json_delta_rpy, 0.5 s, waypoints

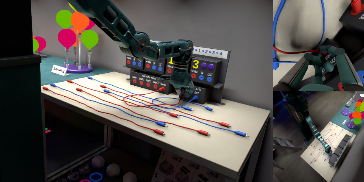R 655 -169 32, 56 -2 -83, 83 -3 56, 21, tips 0 30 107, 11 7 150, -11 7 150. Base. Camera -373 -567 367, 80 52 -29, 56 -82 8

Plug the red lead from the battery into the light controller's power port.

{"arm": {"position": {"x": 11.6, "y": 0.7, "z": 0.0}, "rotation": {"roll": -0.1, "pitch": -0.2, "yaw": 0.0}, "thumb": {"thumb_x": 0.0, "thumb_y": -0.1, "thumb_z": 0.1}, "index": {"index_x": -22.3, "index_y": -12.6, "index_z": -16.2}, "middle": {"middle_x": 22.6, "middle_y": -12.8, "middle_z": -16.3}}, "base": {"forward": 0.1, "left": 0.0, "turn_left": 0.0}}
